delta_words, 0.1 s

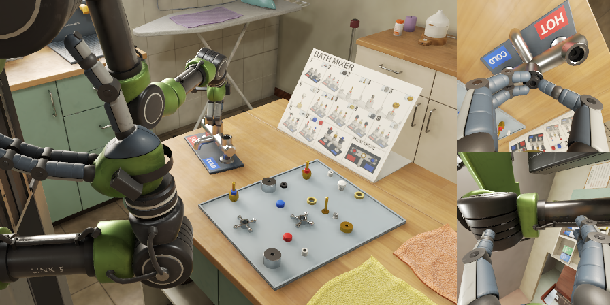R -193 202 422, -72 -69 -5, -69 72 -6, 126, tips 0 -75 146, 12 74 147, -12 74 147. L -37 699 1302, 0 100 1, 18 -1 98, 11, tips 0 14 129, 12 -13 131, -12 -13 131. Base. Camera 1666, 0 53 85, 100 0 0

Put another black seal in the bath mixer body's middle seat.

R right 0 tipaway 0i500500500m500500500 L right 0 close 3t500500499i500502500m500501500 B500500500
